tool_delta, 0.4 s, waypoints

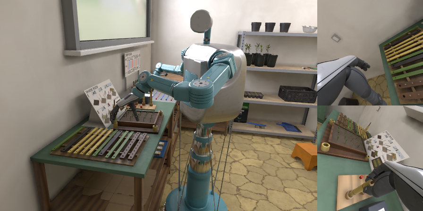R -50 498 1919, 0 100 1, -79 0 -61, 12, tips 15 36 125, 22 64 127, 4 61 126. L -149 404 983, 0 100 0, 98 0 22, 96, tips 15 12 123, 21 -106 124, 4 -106 125. Base. Camera 1456, 1 32 95, 100 -3 0

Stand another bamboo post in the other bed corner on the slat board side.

R501500475500500500488t500512496i499493498m500495498 L500500500 B500500500
